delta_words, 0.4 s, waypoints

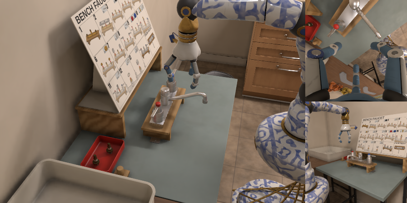R 101 602 906, -1 100 -1, 100 1 -2, 80, tips 0 -48 147, 42 24 146, -41 24 146. Base. Camera 871, -1 61 79, 100 2 0

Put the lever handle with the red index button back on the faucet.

R right 1 up 1 near 1 tipaway 0 open 1t500500500i500500500m500500500 B500500500
